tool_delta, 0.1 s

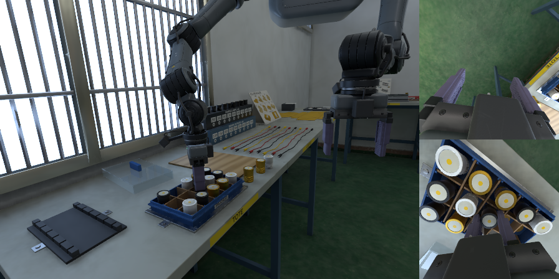R -47 279 622, 1 100 0, 17 0 -99, 34. L 313 162 496, 0 100 0, -96 0 27, 94. Base. Camera 332, -1 24 97, 100 6 0

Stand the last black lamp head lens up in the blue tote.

R500500502500500500515 L500500500 B500500500
